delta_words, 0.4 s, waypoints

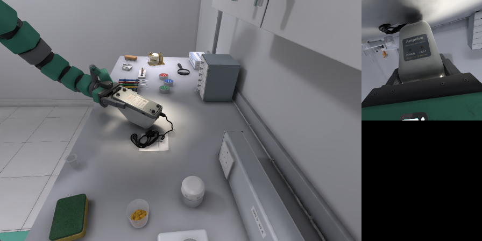R -181 364 601, 94 11 -32, 32 0 95, 81. Camera 472, 4 60 80, 100 -6 0

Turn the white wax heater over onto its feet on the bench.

R up 4 near 1 tipnear 1 tipright 3 close 2
